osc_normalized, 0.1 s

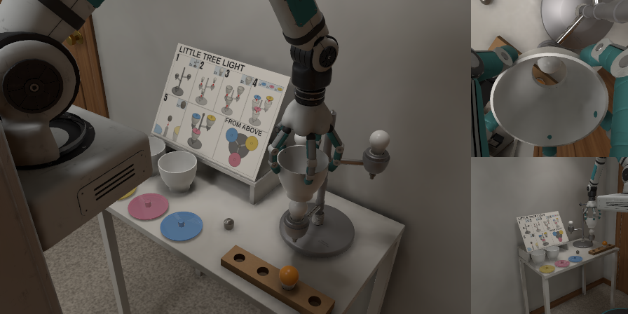R 526 -192 289, 0 0 -100, -28 -96 0, 106, tips 0 -61 146, 57 -19 147, 36 49 147, -36 50 147, -59 -19 147. Base. Camera -235 -526 845, 69 46 -55, 56 -83 0

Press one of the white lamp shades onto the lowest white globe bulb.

[-0.001, 0.000, -0.043, 0.000, 0.000, 0.000, -0.15, 0.000, 0.014, -0.001, -0.018, 0.010, -0.006, -0.012, -0.019, -0.004, 0.011, -0.017, -0.006, 0.022, 0.007, -0.003, 0.000, 0.000, 0.000]
